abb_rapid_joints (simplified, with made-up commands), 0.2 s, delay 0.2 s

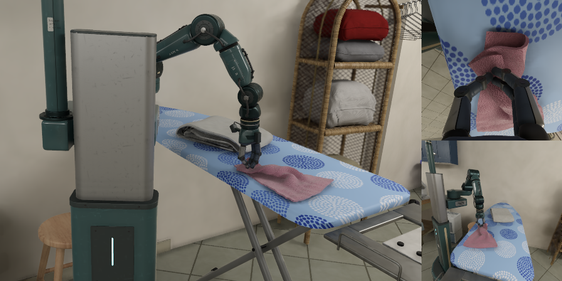R joints 19 88 49 101 9 27 -61, 103 -390 928, 5 -7 -100, 58 -81 9, 0, tips 0 -5 121, 10 6 123, -10 5 122. Torso joints 788. Camera -1167 -163 1385, 95 -8 -29, -6 -100 6
MoveAbsJ [19.4,87.8,49.0,101.0,9.2,27.2,-60.8], v10, fine, tool0;
g_MoveTo 0.0;
Set_thumb [0.0,-5.3,121.3];
Set_index [9.7,6.4,122.6];
Set_middle [-9.7,5.4,122.4];
Set_torso [787.5];

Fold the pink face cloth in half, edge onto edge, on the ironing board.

MoveAbsJ [19.5,87.5,48.8,100.8,9.1,27.6,-60.5], v20, fine, tool0;
g_MoveTo 11.3;
Set_thumb [0.0,-15.4,121.9];
Set_index [9.7,14.2,122.8];
Set_middle [-9.7,14.6,122.8];
